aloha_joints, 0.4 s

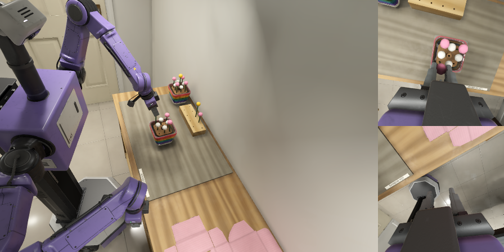R joints 81 84 104 123 -49 -117 77, 408 -344 191, 0 0 -100, 2 -100 0, 40. L joints 164 8 20 126 -33 -39 80, 454 177 219, 29 10 -95, 34 -94 0, 24. Torso joints 758. Base. Camera 485 -606 989, 13 66 -74, 99 -7 12
[2.868, 0.131, 0.342, 2.198, -0.573, -0.683, 1.400, 0.25, 1.408, 1.459, 1.822, 2.142, -0.857, -2.034, 1.340, 0.43, 0.758, 0.000, 0.000, 0.000]

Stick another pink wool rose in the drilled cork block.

[2.788, 0.059, 0.315, 2.198, -0.631, -0.565, 1.416, 0.23, 1.408, 1.458, 1.821, 2.141, -0.858, -2.034, 1.340, 0.43, 0.758, 0.000, 0.000, 0.000]
